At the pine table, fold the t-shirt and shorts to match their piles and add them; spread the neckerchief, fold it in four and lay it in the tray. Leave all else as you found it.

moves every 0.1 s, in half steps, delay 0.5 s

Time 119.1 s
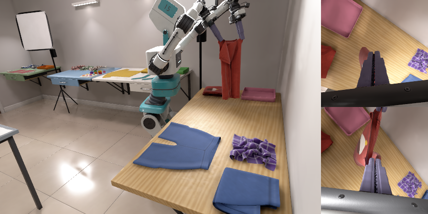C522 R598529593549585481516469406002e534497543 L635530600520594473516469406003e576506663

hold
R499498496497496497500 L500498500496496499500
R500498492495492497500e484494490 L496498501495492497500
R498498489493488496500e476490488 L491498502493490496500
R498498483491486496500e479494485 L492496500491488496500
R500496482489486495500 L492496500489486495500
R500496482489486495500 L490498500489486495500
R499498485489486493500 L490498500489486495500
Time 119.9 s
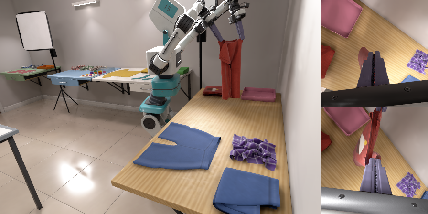C522 R598529593551584480518467407002e532497542 L635530600522593471518467407003e577505667

R500498484489486493500 L492496500489486493500
R500496484489486495500 L492496500489486493500
R500496484491486496500 L492498500489486495500
R500498484491486496500 L492498500491486496500
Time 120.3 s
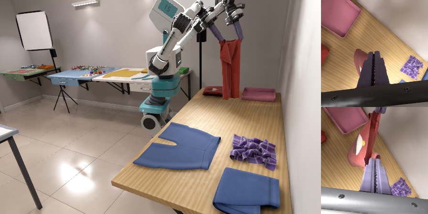C522 R598528589556580480527459413002e528497538 L633529600528590467526459412003e576502678

R500498482489486493500 L491496502491486496500
R501498488489486493500 L492496506489486495500
R502498490489486495500 L496496509487486495500
R504500511501504502500 L503502507500500502500
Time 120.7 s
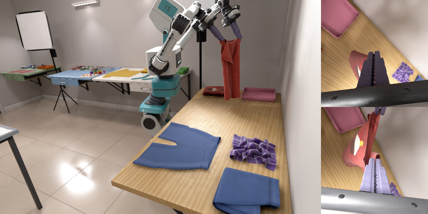C522 R598528586561577479533452419002e527497535 L631529600535586463532452419003e575501684

hold
hold
L506502508498500500500
hold
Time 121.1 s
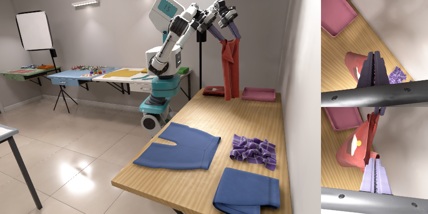C522 R597527580567571481540444428002e523500528 L629528598541583462537447424003e573499689

L503500507500500502500
Le489490495
Le482484498
hold
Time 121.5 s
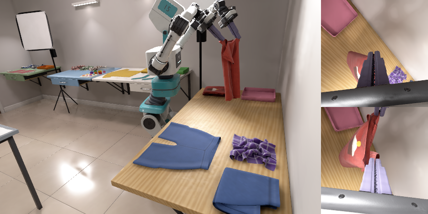C522 R597527582565573481537447424002e525499530 L628529598541583462536447423003e573499689

L499500498
hold
hold
hold
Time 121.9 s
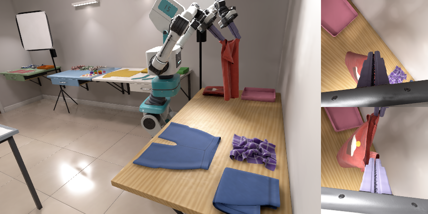C522 R598527583565573480538446424002e525499530 L629529599540583462537447424003e571497689

hold
hold
hold
hold
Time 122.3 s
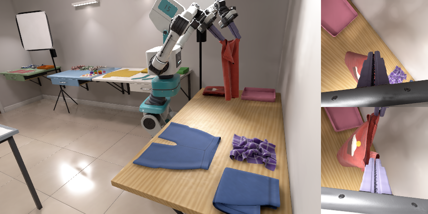C522 R598527583565573480538446424002e525499530 L629529599540583462537447424003e571497688

hold
hold
hold
hold
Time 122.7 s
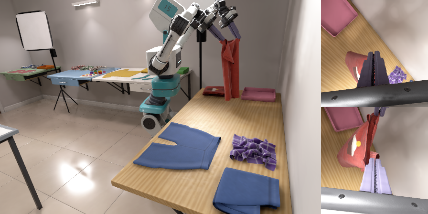C522 R598527583565573480538446424002e525499530 L629529599540583462537447424003e571497688

hold
R496502489498500501500 L498500489
R495504478 L497502479498500501500
R494504466497498503500 L495504468497498503500
R493506459497498505500 L496506464497498503500
R495508458497498503500 L496508464495496503500
R498508456497496503500 L497506467495494503500
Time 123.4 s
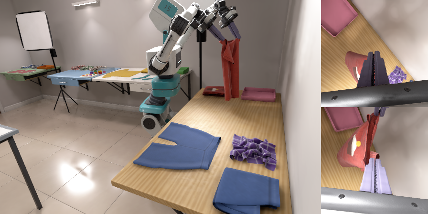C522 R598527582565573480538446425002e524499529 L629529598540583462537447424003e571497687

R500508457495494503500 L499506471496492501500
R501508459496492501500 L498508473498490500500
R503508460498490500500 L499508479498488500500
R503510460499486498500 L498508481496486499500
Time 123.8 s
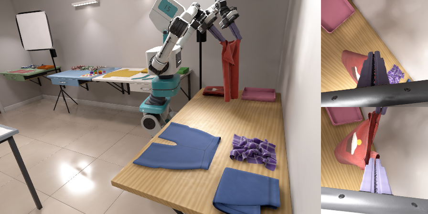C522 R596529574563575479540446426002e522502523 L628530591539583460540446426003e571498682

R507510461497484497500 L500510482497484497500
R511510463495482497500 L500510484497482495500
R515510471497482497500 L501510488497482495500
R518510477497482497500 L503512495497482497500
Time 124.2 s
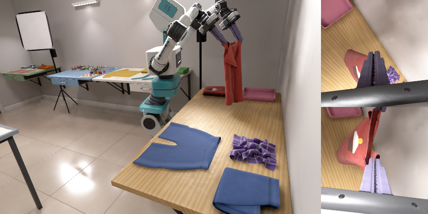C522 R597531564564575482545444430002e519507516 L627532585541583462546445430003e570497676

R522508483494480499500 L506510499497480497500
R526508485494482499500 L506510501497480497500
R526510485497482497500 L506510501497482497500
R524510487497482497500e493516488 L507508504497482497500
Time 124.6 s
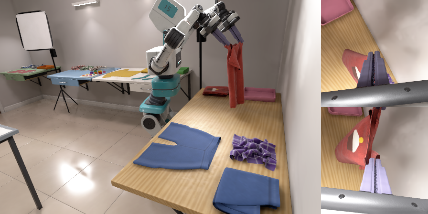C522 R599533556568573489553442438002e515515507 L627534581548581466553442438003e568496673

R524506487494484499500 L505508505499480496500
R524506487494484499500 L503508507499480496500
R525508489497482497500 L503506505499480498500
R525506489497482497500 L503506505497480497500
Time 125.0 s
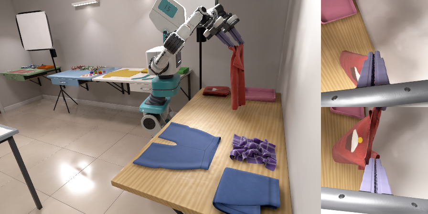C522 R604535553570572496560439449002e514520504 L629536581554579471560439448003e565494670

R523504491497482497500 L503504505497480495500
R522502495497484497500 L501504506499482496500
R519504496497486497500 L501504504499484496500
R517502498497486497500 L499504504499486498500
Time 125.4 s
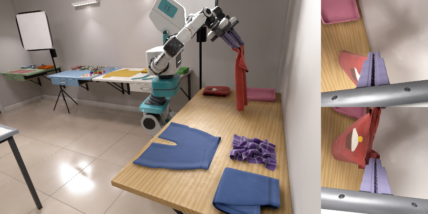C522 R610537550571571503565436459002e514524502 L630538582560577479566437459003e562493666

R513502497497490497500 L499502504500488498500
R509500498499494498500 L500500502500492498500
R504500499498496500500
hold
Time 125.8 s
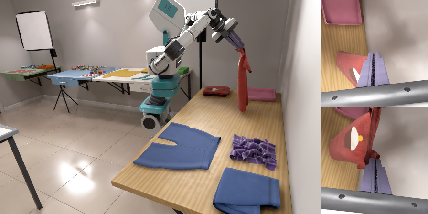C522 R615538549571570510569434469002e515526501 L630539583565574486568434469003e559492663

hold
hold
hold
hold
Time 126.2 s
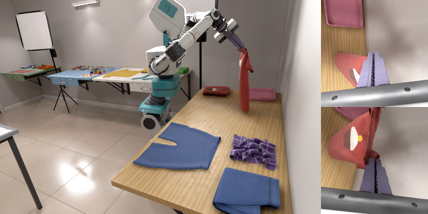C522 R617538548571569513569433474002e515528500 L630539584567574490570433474003e557492660

hold
hold
hold
hold
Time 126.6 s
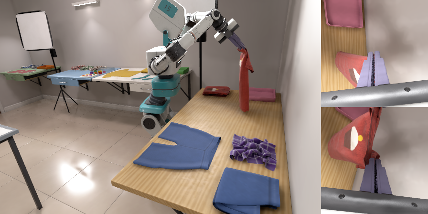C522 R617538548571569513570433475002e515528501 L630539584567574490569433474003e557492660

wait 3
R493506503 L493506503500500502500
R485512505501500502500 L484512507501500502500
R478518507503500505500 L477518509503500505500
R472524508503500507500 L473522510503498507500
R471528510502500509500 L471526512502498509500
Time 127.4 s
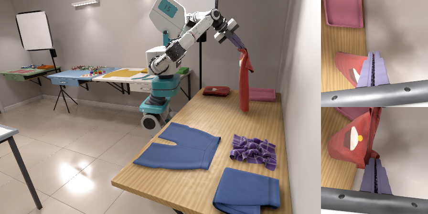C522 R617538548571569513570433475002e515528501 L630539584567574490570433474003e557492660

R471528512504500509500 L471526512502500509500e492492508
R471528510504500509500 L473528510502500509500
R471528510502500509500 L473530510504500507500
R473530510502500509500 L473530510504500509500
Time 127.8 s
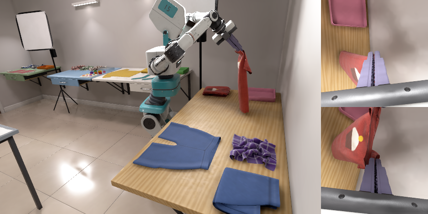C522 R612542550569571514571435474002e513529499 L625543585564576491572436473003e557491662

R473530510502500511500 L473530510502500509500
R473530510502500511500 L473530510502500509500
R475532511502500509500 L473530510504500509500
R473532508502500509500e487504495 L473530510504500509500
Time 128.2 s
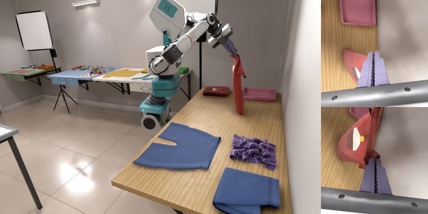C522 R606548552565575516575441472002e511531498 L619549588560580493576441472003e555490664

R473530508502500509500 L473532510504500509500
R473530510502500509500 L473532510504500509500
R473532510504500511500 L473532510504500509500
R475532509504500511500 L475530509504500509500
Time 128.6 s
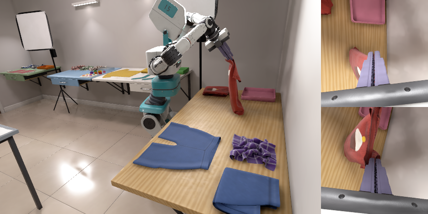C522 R600555555559579517579446471002e509533497 L613556590554584495579447471003e556490665

R473530508502500509500 L475530511504500509500
R473530510502500509500 L473530510502500509500
R473530510502500511500 L471530510502500509500
R473530510504500511500 L473530510504500511500
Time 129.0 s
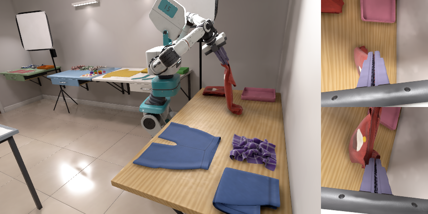C522 R594562557554582518583453469002e507534496 L607563592549587497583453469003e557490666

R471530510504500509500 L473530510504500511500
R473528508502500509500 L473530510504500509500
R473528510502500511500 L471528510504500509500
R471530510504500511500 L471530510504500509500
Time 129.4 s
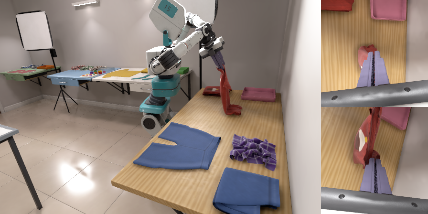C522 R589568558549585520585458469002e506536495 L602569594543590499585458468003e557490666

R471530510504500511500 L473530510504500509500
R473530510502500509500 L473530510504500509500
R473530510502500509500 L473528510502500511500
R473528510504500511500e492502498 L473528510504500511500
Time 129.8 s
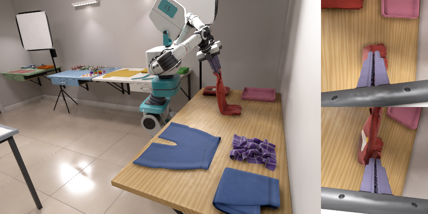C522 R582576561542588522588466468002e505538494 L595577597536593502588467467003e559491667

R473528510504500511500 L473528510504500509500
R475526509502500509500 L475526511504500509500
R478522507502500509500 L477522509503500507500
R484516507503500507500 L484518507501500504500
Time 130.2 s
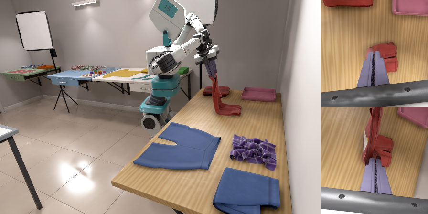C522 R576582563536590524590473467002e503540493 L589583599529596504590474466003e561492666

R489512504501500504500 L489512504501500504500
R493506503
hold
L500500500
